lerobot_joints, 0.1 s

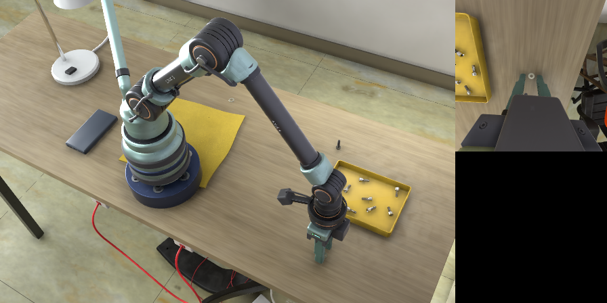R joints 47 38 106 36 0, 283 -299 18, 0 0 -100, -72 -69 0, 24. Camera 76 -762 980, 7 63 -78, 97 -24 -11
{"j1.pos": 46.6, "j2.pos": 38.2, "j3.pos": 106.4, "j4.pos": 35.8, "j5.pos": -0.2, "grip.pos": 30}

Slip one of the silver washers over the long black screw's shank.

{"j1.pos": 46.6, "j2.pos": 38.9, "j3.pos": 105.9, "j4.pos": 35.6, "j5.pos": -0.2, "grip.pos": 27}
